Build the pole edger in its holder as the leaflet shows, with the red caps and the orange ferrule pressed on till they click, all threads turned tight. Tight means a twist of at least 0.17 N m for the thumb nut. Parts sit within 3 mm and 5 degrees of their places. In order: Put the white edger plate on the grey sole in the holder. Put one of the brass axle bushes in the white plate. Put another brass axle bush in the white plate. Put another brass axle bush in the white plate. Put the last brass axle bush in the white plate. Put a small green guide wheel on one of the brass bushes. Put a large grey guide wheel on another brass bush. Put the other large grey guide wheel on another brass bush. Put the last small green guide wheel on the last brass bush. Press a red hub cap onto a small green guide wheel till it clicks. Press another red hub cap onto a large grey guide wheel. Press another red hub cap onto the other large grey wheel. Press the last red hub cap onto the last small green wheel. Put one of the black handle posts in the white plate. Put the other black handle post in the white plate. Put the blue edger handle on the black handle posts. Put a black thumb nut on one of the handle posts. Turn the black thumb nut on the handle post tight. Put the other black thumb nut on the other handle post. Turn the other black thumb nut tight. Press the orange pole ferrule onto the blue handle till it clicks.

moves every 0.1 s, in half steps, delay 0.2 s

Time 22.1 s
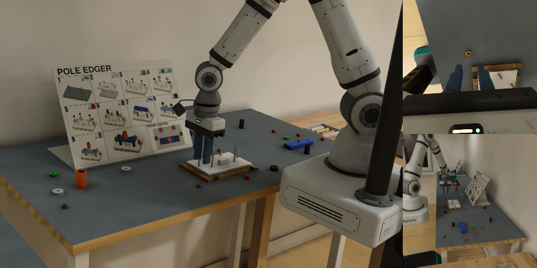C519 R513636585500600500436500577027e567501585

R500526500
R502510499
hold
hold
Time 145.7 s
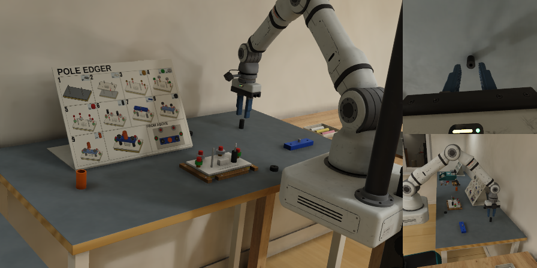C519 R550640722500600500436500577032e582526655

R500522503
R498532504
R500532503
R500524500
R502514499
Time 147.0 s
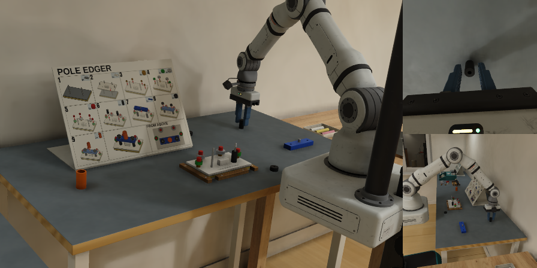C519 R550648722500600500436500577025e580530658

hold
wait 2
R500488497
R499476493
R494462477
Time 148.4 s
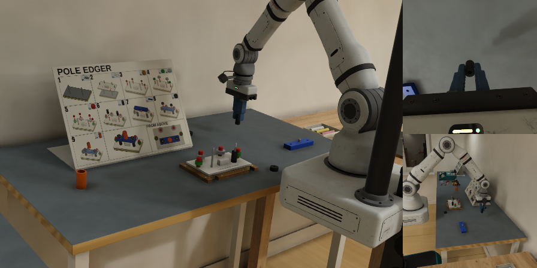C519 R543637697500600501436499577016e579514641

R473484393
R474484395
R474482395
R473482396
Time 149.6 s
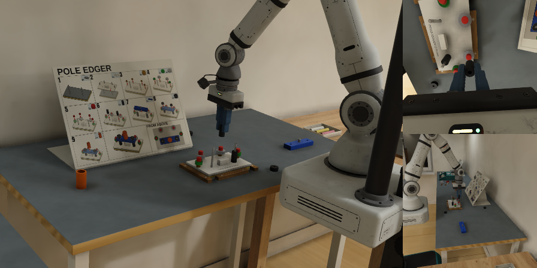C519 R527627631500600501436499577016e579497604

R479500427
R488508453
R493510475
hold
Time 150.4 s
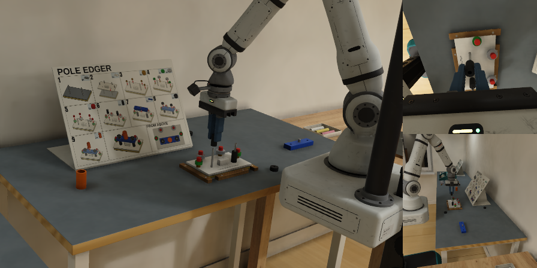C519 R521626609500600500436500577016e578496595

R500506500
R500508500
R500508500
R500508500
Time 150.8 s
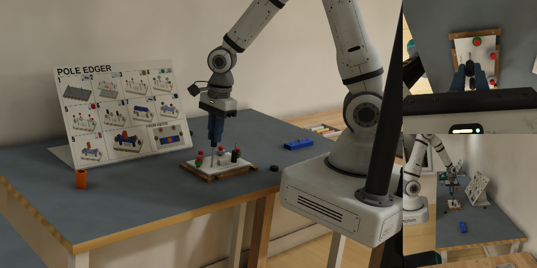C519 R521627609499600500436499577016e577496595

R500510500
R500510500
R500510500
R500508500
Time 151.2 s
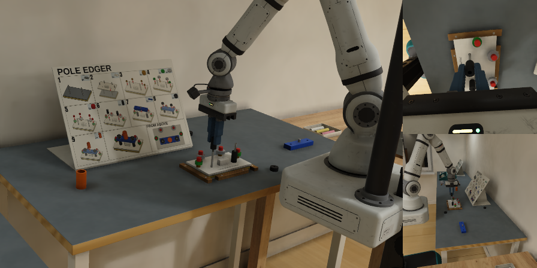C519 R521629609500600500436499577016e576497595

R500508500
R500508500
R500508500
R500508500
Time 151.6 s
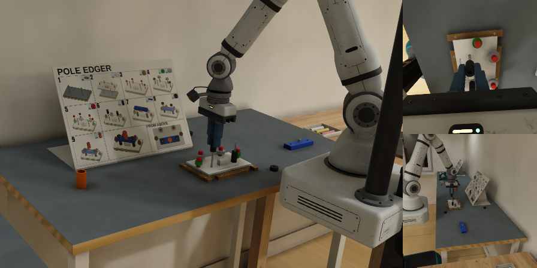C519 R521631609499600500436499577016e574498596

R500508500
R500508500
R500510500
R500510500
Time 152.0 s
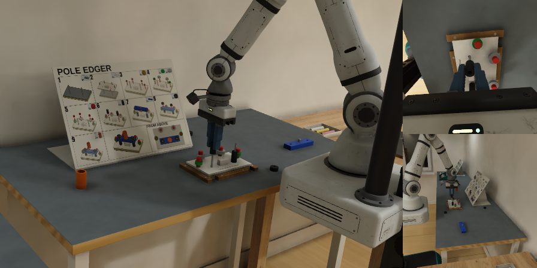C519 R521633609500600500436500577016e573499596

R500510500
R502510499
R502512499
R500512500
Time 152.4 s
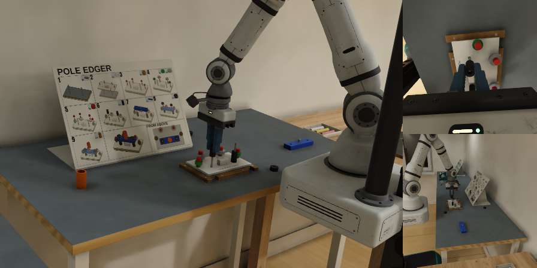C519 R521635609499600500436499577016e571499596

R500512500
R500510500
R500510500
R500510500
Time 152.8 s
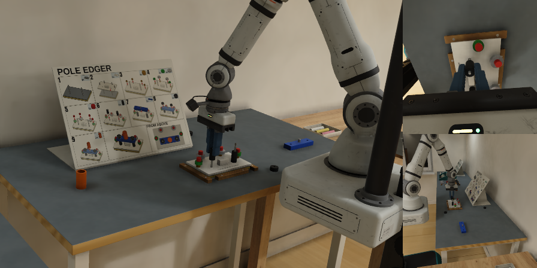C519 R521638609500600500436500577016e569501597

R500512500
R500512500
R500510500
R500510500
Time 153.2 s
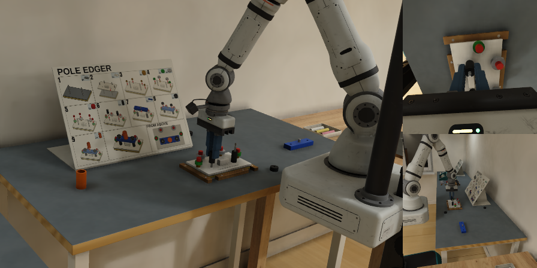C519 R521640609499600500436499577016e567502597

R502510499
R500512500
R500510500
R500506500
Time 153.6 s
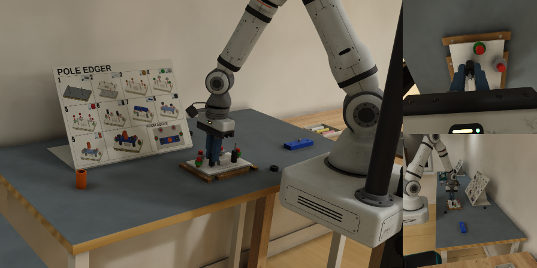C519 R521642609499600500436499577016e565503598

hold
hold
R500500500500500500510
hold
hold
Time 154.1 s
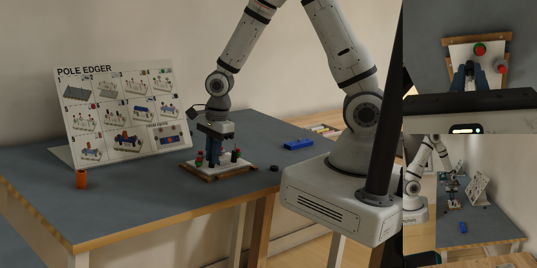C519 R521643609499600500436499577016e564504598

hold
R500494500
R500482500
R503462503
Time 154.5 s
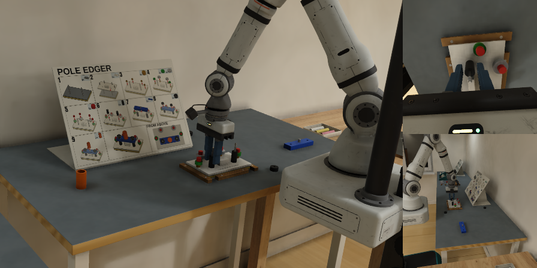C519 R521643609499600500436499577026e564504598

R508442507
R519438518500500500520
R536452535
R553476553
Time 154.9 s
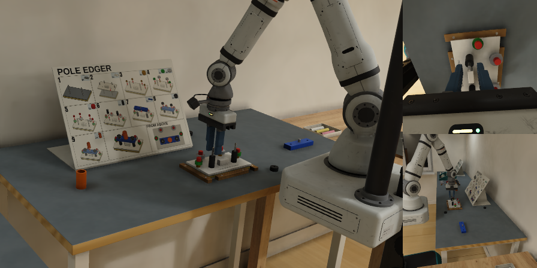C519 R522634610499600500436499577026e570500597

R566496565
R575506573
R577510577502500499500
R577510577
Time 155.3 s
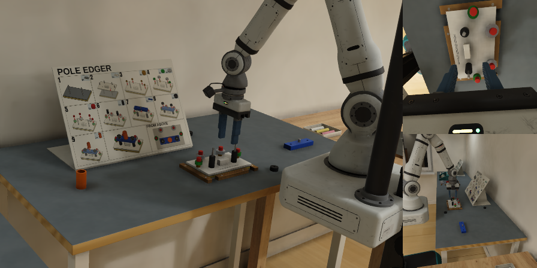C519 R533630622499600500436499577046e581496599

R577512577
R579512575
R577512577
R577510577
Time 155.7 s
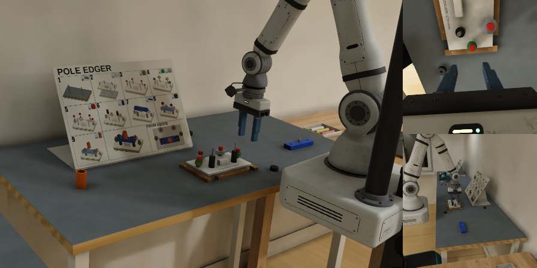C519 R550633637499600500436499577046e587495606

R577510577
R577510577
R577512577
R578512578
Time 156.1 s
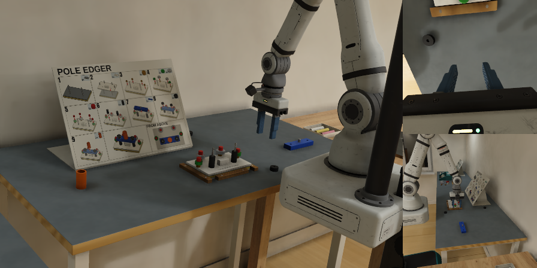C519 R565635653499600500436499577046e592496615

R577512579
R578512578
R577510577
R571514572
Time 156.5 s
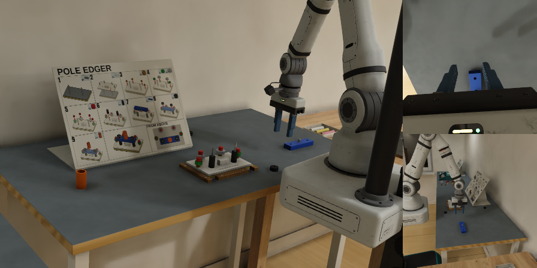C519 R581637669499600500436499577046e598498624

R560518562
R545520546
R527518527
R513512513
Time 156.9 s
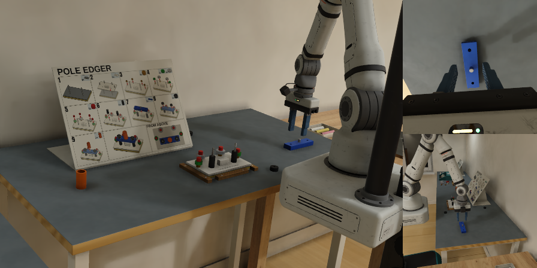C519 R595640682500600500436499577046e605502634

R504506505
hold
R500500500
hold
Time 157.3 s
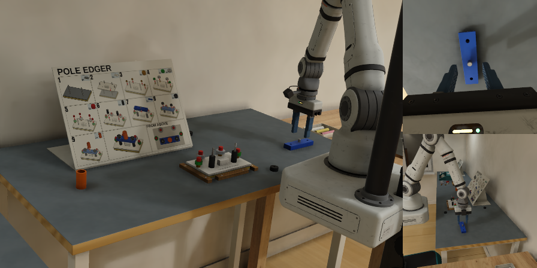C519 R598642685500600501436499577046e606504638

R500510500
R500528500
R500540500
R500540500
R500532500
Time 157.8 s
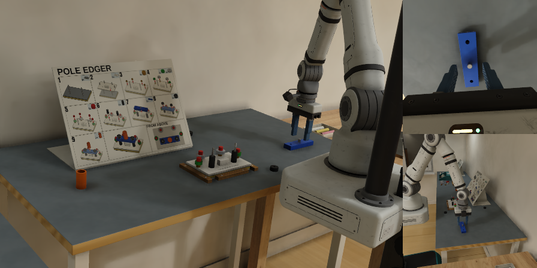C519 R598646685500600501436499577046e606505640

R500520500
R500510500
hold
hold
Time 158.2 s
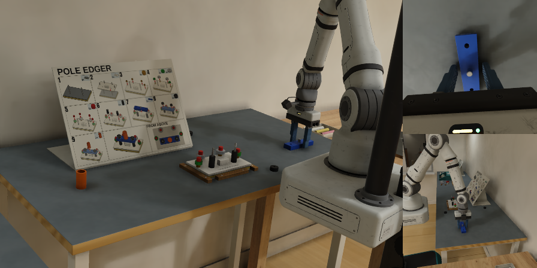C519 R598652685500600501436499577046e605509646

R500500500500498500460
R500500500500498500460
R500500500500500500460
R500500500500500500460
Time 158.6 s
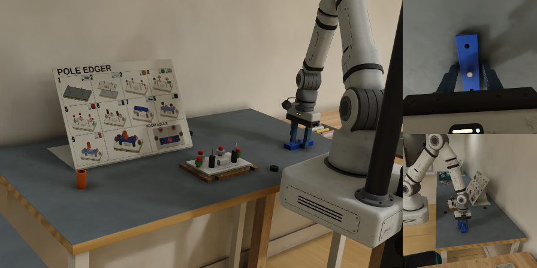C519 R598652685500600501435499576046e605510646

R500500500500500500466
hold
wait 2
R499488498
R495474497
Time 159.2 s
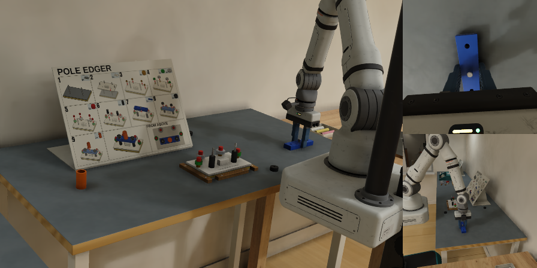C519 R598652685500600501435499576031e605510646

R480462485
R463456473
R440462458
R423472446
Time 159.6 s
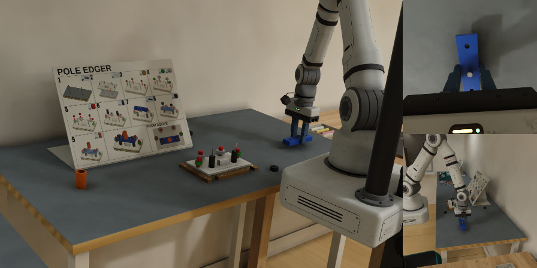C519 R595647683500600501436499576031e604507642

R413478439
R410480439
R411480438500502500500
R411482438
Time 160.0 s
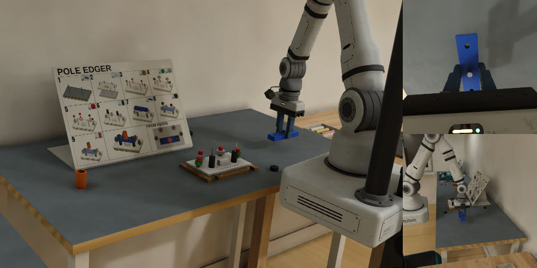C519 R579641672501600501435499576031e597502632

R410480436
R410482436
R410482436
R410482439
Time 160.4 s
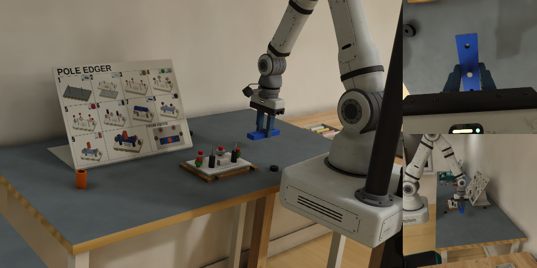C519 R561637659501600502436499577031e589499622

R410480439
R409480438
R409482438500500500500
R410482439
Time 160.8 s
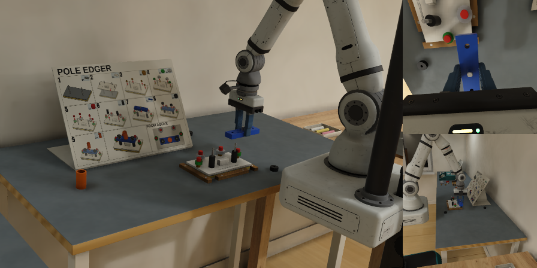C519 R542633646501600502436499577031e583498613

R418482443
R426484449
R446488464
R467494478
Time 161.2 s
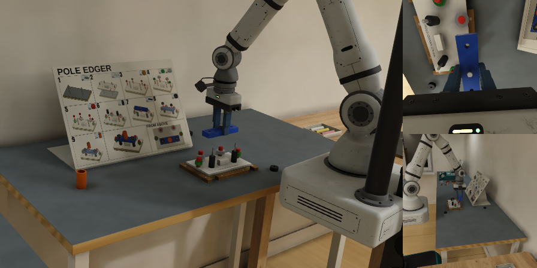C519 R525629634501600502436499577031e576499606

R484498490
hold
R500498500
hold
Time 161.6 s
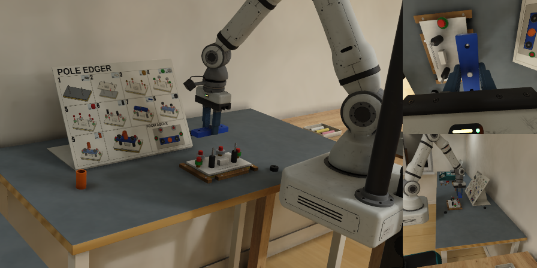C519 R518628630501600502436499577031e573500604

R505500496
R516504479
R534508460
R544508449498500501500
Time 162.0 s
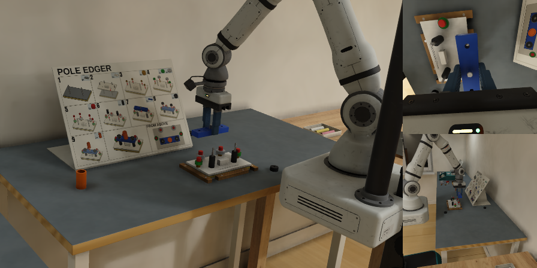C519 R519628629501600502436499577031e573500604

R544508449
R534508460
R525506470
R513502484
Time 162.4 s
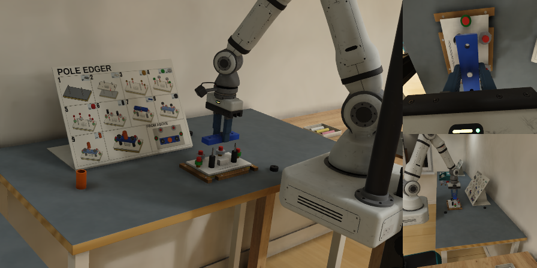C519 R527630619500600501436499577031e577497600

R503500495498500501500
R500498500
hold
hold
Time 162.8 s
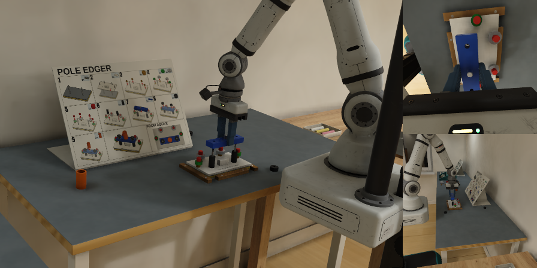C519 R529631616500600500436500577031e579496598

R500500500
R500502500
R500506500
R500508500
R502508499
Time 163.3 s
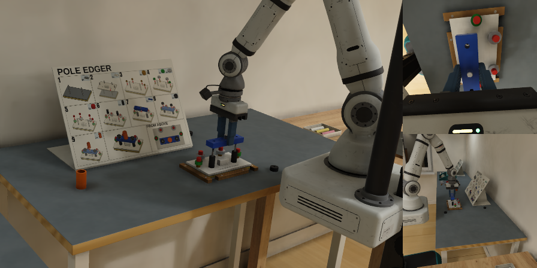C519 R530631616500600500436500577031e579496598

R502508499
R500508500
R500510500
R500510500
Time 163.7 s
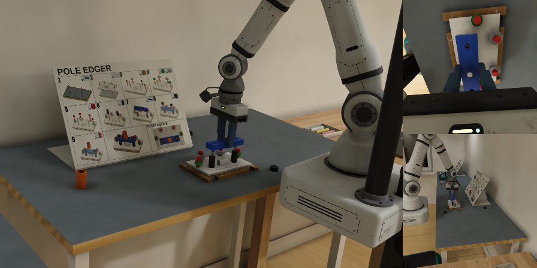C519 R530633616500600500436500577031e577497599

R500508500
R500508500
R500506500
R500506500
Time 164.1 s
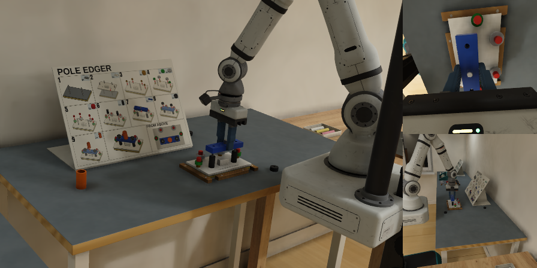C519 R530635616500600500436500577031e575498599

R500506500
R500508500
R500510500
R500510500
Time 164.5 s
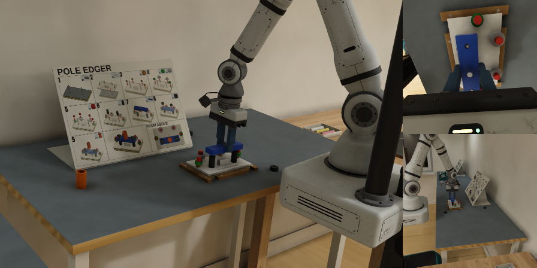C519 R529636616500600500436500577031e574498600

R502510499
hold
hold
hold
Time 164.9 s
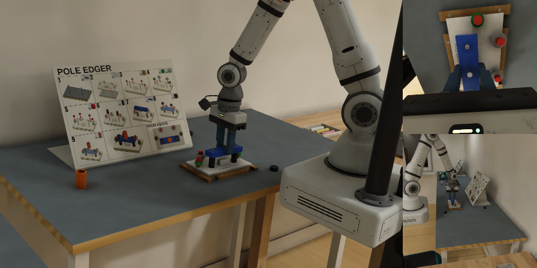C519 R530638616500600500436500577031e572499601

R500502500499502498511
hold
hold
R500500500
